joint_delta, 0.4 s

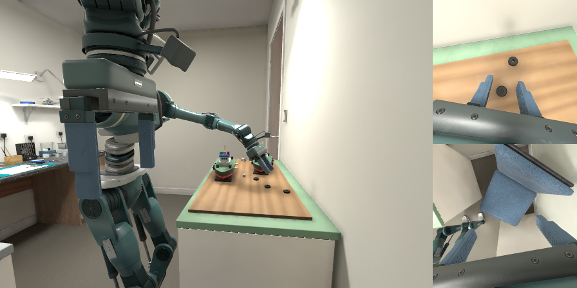R joints 138 15 123 86 31 61 109, 355 -579 264, 0 0 -100, 0 -100 0, 110. L joints 73 28 -88 82 -129 53 38, 627 82 99, 57 -22 -79, -43 -90 -6, 43. Torso joints 464. Base. Camera 502 -806 330, -13 98 -13, 99 13 0

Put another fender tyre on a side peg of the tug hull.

R501500500501500500500500 L425370527282354329579500 B500500500
